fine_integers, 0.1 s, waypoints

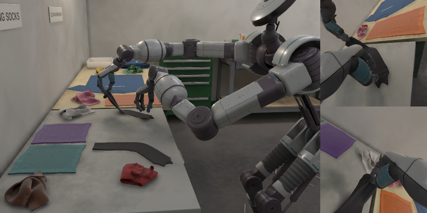R 917 -448 935, -1 0 -100, 100 -8 -1, 0, tips 22 52 151, 30 68 154, 6 67 153. L 695 -321 858, -1 1 -100, -68 73 1, 22, tips 21 -37 153, 30 -79 154, 5 -79 154. Base. Camera 818 1332 1394, -12 -95 -30, -99 12 1
91729,-44818,93539,-23087,-21205,85,0,2187,5244,15081,3010,6818,15409,624,6694,15251,69494,-32072,85831,11488,-29191,-155,2208,2139,-3677,15256,2982,-7937,15435,547,-7914,15397,0,0,0

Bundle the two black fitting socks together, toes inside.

91736,-44780,93464,-23002,-21298,87,79,2409,6854,14441,2920,5338,14807,580,6326,15043,69547,-32056,85167,11087,-29393,-87,2755,2148,-3379,15256,2982,-8178,15434,548,-8227,15395,-4,-19,0
